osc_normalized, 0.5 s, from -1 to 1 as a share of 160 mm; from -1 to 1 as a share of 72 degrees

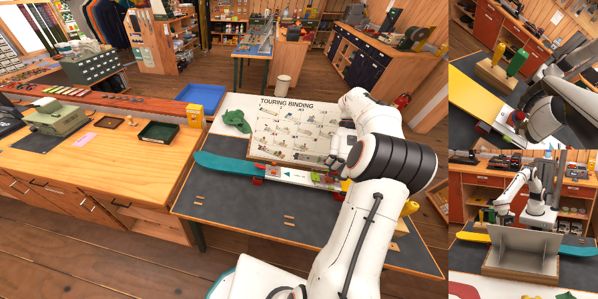R 594 -112 139, 1 1 -100, -99 -15 -1, 31, tips 21 40 176, 33 92 177, 8 93 177, -14 58 87, -31 57 79. Base. Camera 19 185 700, 66 25 -70, 36 -93 0

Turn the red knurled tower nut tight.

[0.001, 0.001, 0.004, 0.001, 0.002, 0.799, 0.54, 0.000, 0.000, 0.000, 0.000, 0.000, 0.000, 0.000, 0.000, 0.000, 0.001, -0.004, 0.031, 0.002, -0.005, 0.027, 0.000, 0.000, 0.000]
